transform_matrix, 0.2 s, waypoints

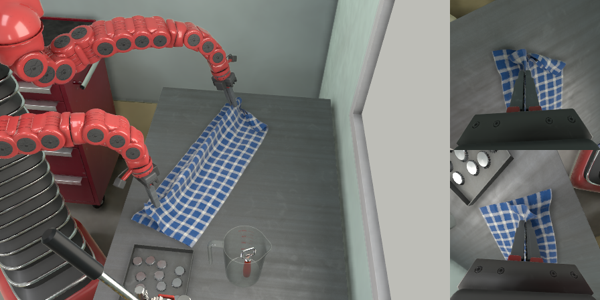R 541 312 68, 19 9 -98, -98 -6 -20, 2. L 322 804 68, 21 22 -95, 88 37 28, 2. Camera 1349 -78 1184, -54 45 -71, 63 78 1
right matrix: 0.073 -0.979 0.190 0.541 -0.995 -0.057 0.085 0.312 -0.072 -0.195 -0.978 0.068; gripper: 0.002
left matrix: -0.417 0.885 0.209 0.322 0.901 0.372 0.223 0.804 0.119 0.281 -0.952 0.068; gripper: 0.002

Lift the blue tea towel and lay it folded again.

right matrix: 0.076 -0.979 0.188 0.541 -0.995 -0.062 0.082 0.313 -0.069 -0.193 -0.979 0.068
left matrix: -0.418 0.882 0.217 0.321 0.901 0.372 0.223 0.804 0.116 0.289 -0.950 0.068; gripper: 0.000
